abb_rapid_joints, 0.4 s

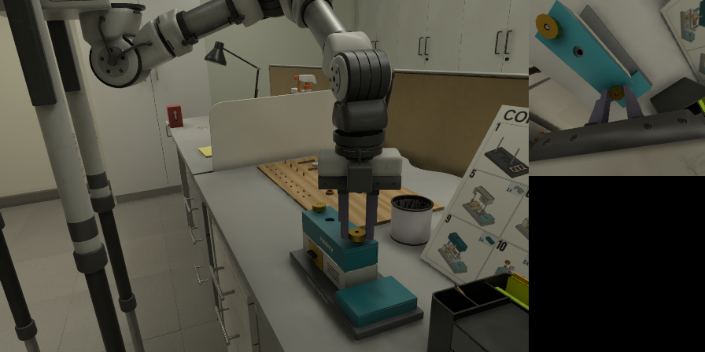R joints 17 112 119 93 67 62 -159, 538 -455 117, 0 0 -100, 87 -49 0, 25. Torso joints 651. Base. Camera 263 -887 382, 28 90 -32, 94 -32 -7
MoveAbsJ [17.3,111.6,119.0,93.0,67.0,62.2,-159.4], vmax, fine, tool0;
g_MoveTo 25.1;
Set_torso [650.5];
Set_base [0.0,0.0,0.0];

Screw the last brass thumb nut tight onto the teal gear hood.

MoveAbsJ [15.2,107.5,113.9,93.2,72.4,66.5,-109.3], vmax, fine, tool0;
g_MoveTo 19.2;
Set_base [-0.1,0.1,0.0];
